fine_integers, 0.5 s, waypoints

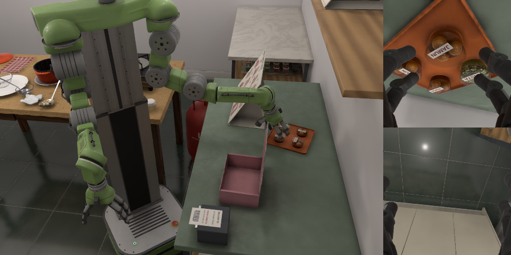R 481 -266 129, 5 -2 -100, 50 87 1, 126, tips 19 -74 146, 18 74 147, -18 74 146, -18 -74 147. L 363 630 62, 5 41 -91, -99 13 0, 72, tips 19 44 147, 18 -44 146, -18 -44 147, -18 44 147. Base. Camera 1316 -350 1098, -70 37 -61, 49 87 -4
48119,-26553,12862,7929,29839,-95,12610,1857,-7390,14631,1842,7388,14658,-1842,7392,14636,-1842,-7406,14656,36332,63020,6249,-18447,21042,3955,7175,1874,4383,14658,1842,-4393,14647,-1842,-4412,14664,-1842,4361,14665,0,0,0

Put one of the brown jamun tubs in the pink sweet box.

48148,-26535,12849,7931,29847,-78,12580,1856,-7411,14652,1842,7425,14644,-1842,7431,14601,-1842,-7432,14626,39820,60963,6195,-17793,21479,3788,7194,1873,4355,14650,1842,-4486,14686,-1842,-4473,14682,-1842,4390,14667,-161,-4,489
